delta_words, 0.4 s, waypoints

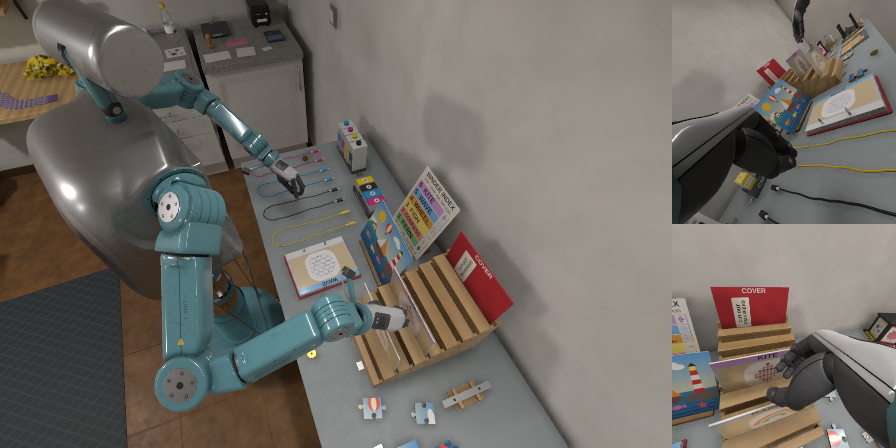R 131 763 310, 14 83 54, 95 5 -31, 26, tips 15 26 124, 21 68 125, 4 67 126. L -132 899 795, 32 93 -19, -80 37 47, 0, tips 14 -39 124, 21 -48 125, 4 -49 125. Base. Camera 1020, 1 80 59, 100 -1 0

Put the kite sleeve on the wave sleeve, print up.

R right 61 up 11 near 7 tipnear 6 ccw 19 tipright 18 close 1t500500500i500500500m500500500 L right 0t501498499i500497500m500500500
